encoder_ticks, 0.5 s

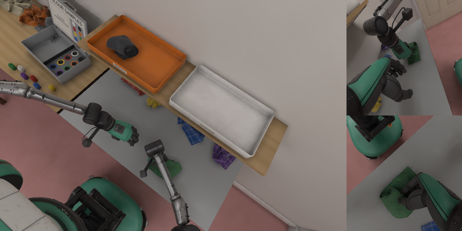R joints 69 34 -74 98 60 -98 -40, 463 -150 46, 13 -69 -71, -12 70 -70, 4, tips 17 34 125, 21 53 126, 1 52 125, -13 48 122, -28 48 110. L joints -54 133 52 119 107 -30 -12, 434 56 142, -1 0 -100, -34 94 0, 49, tips 15 -15 124, 21 -79 126, 4 -79 126, -13 -80 122, -27 -82 109. Torso joints 224. Base. Camera 322 -179 978, 38 15 -91, 58 -81 11
2832,2430,1203,3167,2735,938,1593,4,17,34,125,21,53,126,1,52,125,-13,48,122,-28,48,110,1431,3563,2641,3397,3265,1705,1913,49,15,-15,124,21,-79,126,4,-79,126,-13,-80,122,-27,-82,109,224,0,0,2048

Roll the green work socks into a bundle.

2821,2438,1212,3167,2747,961,1580,0,22,81,98,18,25,112,5,39,118,-12,47,122,-28,48,110,1431,3563,2641,3397,3265,1705,1913,50,15,-14,124,21,-79,126,4,-79,126,-13,-80,122,-27,-82,109,224,0,0,2048
